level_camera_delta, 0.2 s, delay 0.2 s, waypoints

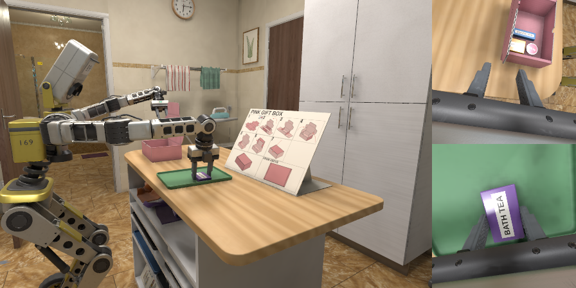R -57 299 958, -10 97 20, 91 0 43, 51. L -326 126 1588, 30 76 -58, -89 0 -46, 43. Base. Camera 319, 0 18 98, 100 0 0

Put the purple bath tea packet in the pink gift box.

R500450510499500500497 L500501500 B500500500
